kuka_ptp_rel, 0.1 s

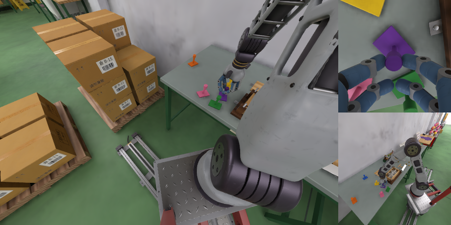R joints 30 23 125 0 33 131, 670 -222 69, 0 0 -100, -95 -32 0, 17, tips 19 -17 146, 18 16 145, -18 8 144, -18 -9 143. Torso joints 381. Base. Camera 292 175 519, 54 -12 -83, -21 -98 0

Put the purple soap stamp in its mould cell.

PTP_REL {A1 0.00, A2 -0.05, A3 -0.01, A4 0.00, A5 0.06, A6 0.00}
GRIP(2.1)
SET_thumb({thumb_x 0.0, thumb_y 1.2, thumb_z -0.4})
SET_index({index_x 0.0, index_y -1.1, index_z -0.2})
